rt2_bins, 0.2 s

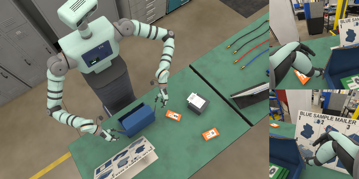R 482 -175 224, 4 62 -78, 99 -10 -3, 26, tips 13 13 104, 13 67 106, 5 36 62. L 476 167 224, 7 -63 -78, -99 -14 2, 29, tips 12 -11 104, 13 -69 105, 5 -37 62. Base. Camera 796 -105 1320, -41 16 -90, 55 83 -11

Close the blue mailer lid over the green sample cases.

0 134 127 127 131 121 156 158 128 125 128 128 130 128 128 128 128 134 129 127 124 121 98 150 128 131 128 128 127 128 128 128 128 128 128 128
